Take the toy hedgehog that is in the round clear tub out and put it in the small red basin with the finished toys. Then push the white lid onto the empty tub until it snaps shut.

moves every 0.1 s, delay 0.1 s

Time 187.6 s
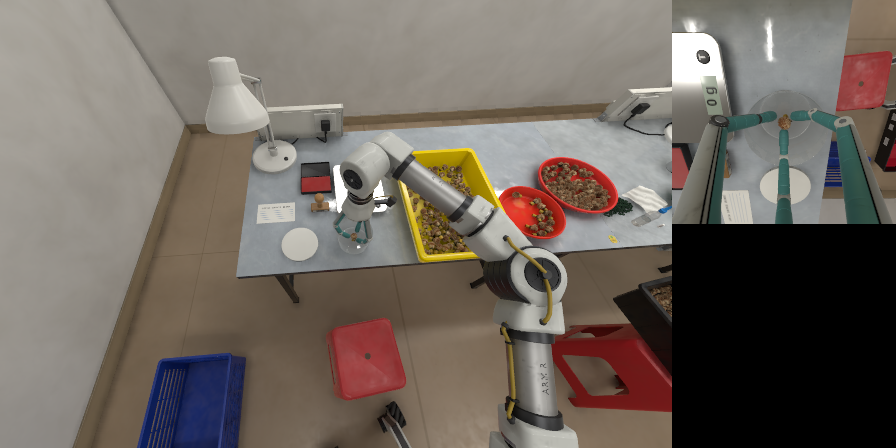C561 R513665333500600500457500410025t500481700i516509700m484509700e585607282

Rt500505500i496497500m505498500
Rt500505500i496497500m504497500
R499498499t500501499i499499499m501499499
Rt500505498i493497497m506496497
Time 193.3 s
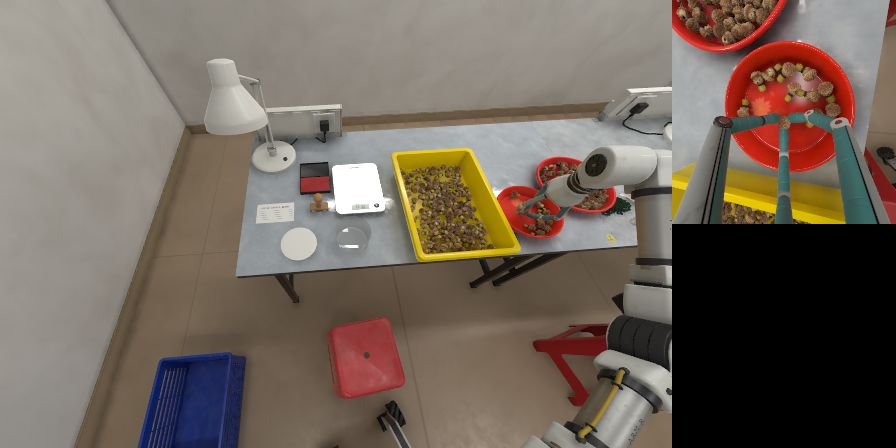C561 R653665355512597523458526413013t500487699i511506699m489506699e646626252

hold
hold
Rt500505499i494495498m507496498
R499496498t500501500i500500501m500500501
R499491498t500499500i501501500m499500500
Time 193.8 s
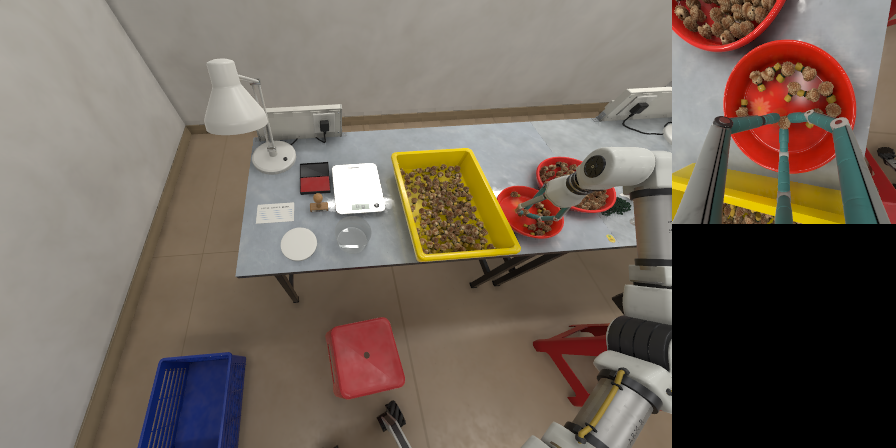C561 R653665355512597523458526413014t500486699i511506699m489507699e647626252

R499484499t500499499i501501499m499500499
R499474499t500498499i501501499m498501499
R499464499t500497500i502501500m498501500
R497451498t500491500i508504500m492505500
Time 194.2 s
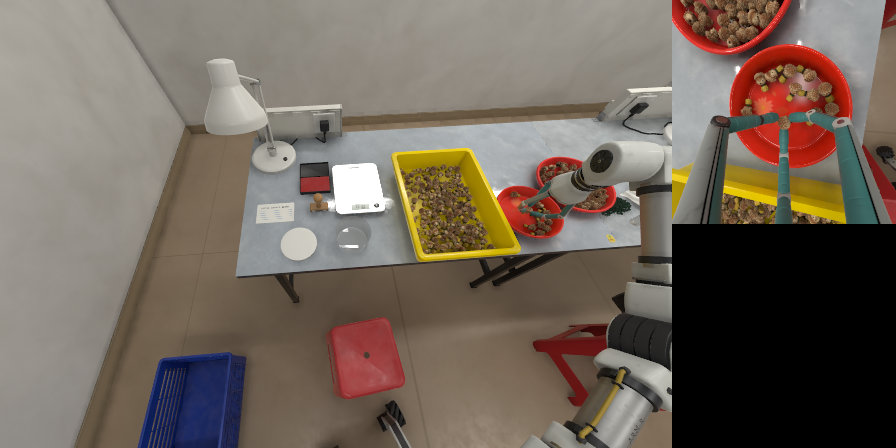C561 R653661355512597523458526413019t500484698i513508699m486508699e646624253

R494443497499500500500t500486501i513507501m488507501
R481441496t500483501i515509501m485509501
R466445494498500501500t500483500i516509500m485509500
R451460492t500484500i515509500m485509500
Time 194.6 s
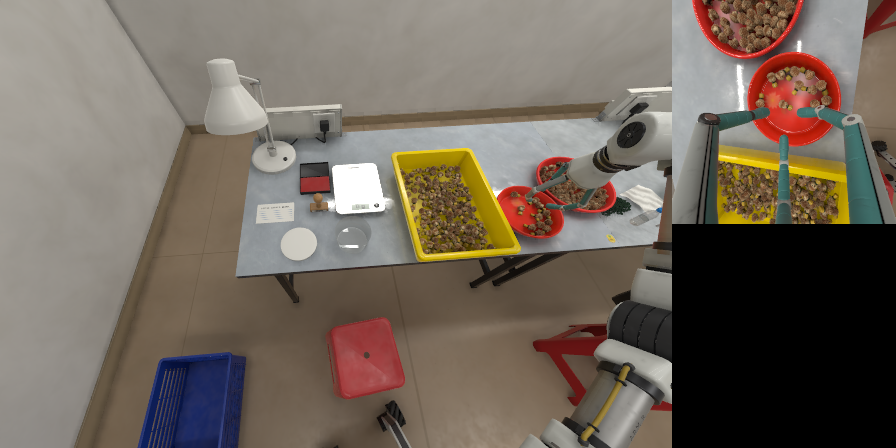C561 R650644354511597523458525413054t500466700i528516700m472516700e640616257

R439475491498500501500t500484500i515509500m485509500
R432488490497500501500t500484500i515509500m485508500
R429495489t500483500i515508500m485508500e487497511
R428498489497500501500t500484500i515508500m485508500
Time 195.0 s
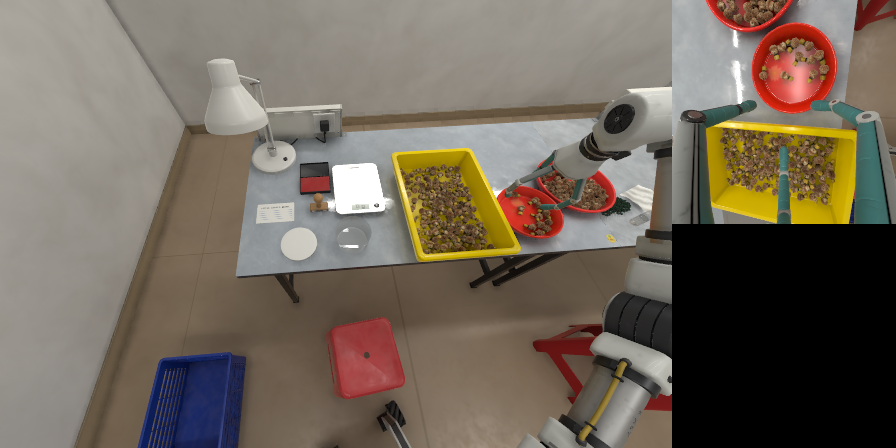C561 R632636352510597521458523412099t500443699i548528700m452528700e635612260

R428499488497500501500t500489500i511506500m489506500
R428500488497500502500
R428500489497500502500
R428499489497500502500
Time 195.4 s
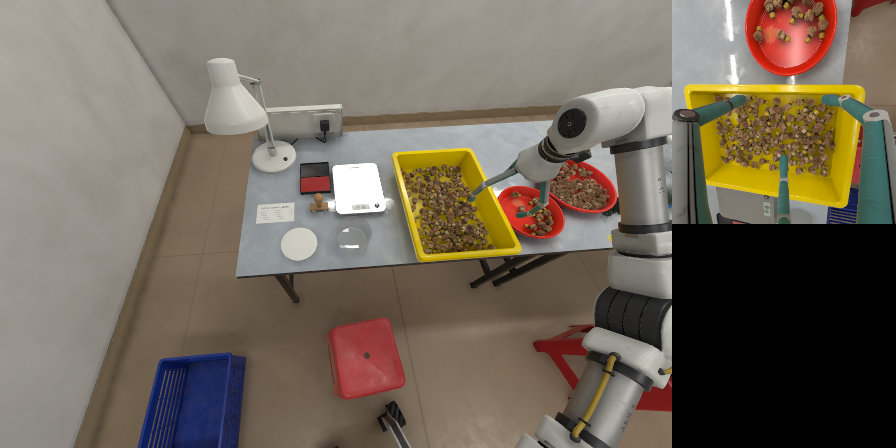C561 R609636348510598518457520412128t500430699i561535700m439535700e631611263

R428499489497500502500e473493516
R428500489497500502500e471491516
R428500489497500502500
R428499489497499502500
